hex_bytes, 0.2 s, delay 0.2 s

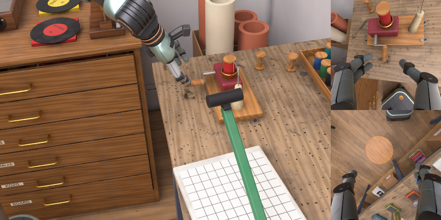R -257 461 148, 0 100 0, 60 0 80, 126, tips 0 -75 146, 12 74 147, -12 74 147. L 2 656 912, 44 86 24, 14 20 -97, 60, tips 0 39 146, 12 -38 147, -12 -38 146. Camera 1624, -5 66 75, 100 7 0

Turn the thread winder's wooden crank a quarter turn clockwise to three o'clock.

8008008008008008000008008008008008008008008008007F97FC78180080080084E800800800800800800800800800
